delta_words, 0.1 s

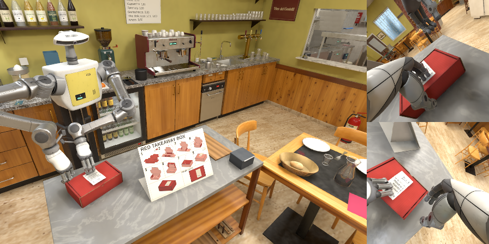R -559 731 768, -35 91 22, 79 41 -44, 43, tips 14 21 134, 25 80 135, 7 80 135, -11 81 131. L -532 837 923, 7 99 -9, -61 12 78, 62, tips 12 -11 134, 25 -91 135, 6 -86 134, -12 -92 131. Base. Camera 1723, 1 49 87, 100 -3 0

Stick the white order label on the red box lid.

R left 39 up 16 near 9 tipnear 3 ccw 4 tipright 7 close 1t500501500i500500500m500500500r500500500 L right 18 down 4 near 14 tipaway 4 tipleft 3 close 3t500501500i500500500m500506500r500500500 B500500500
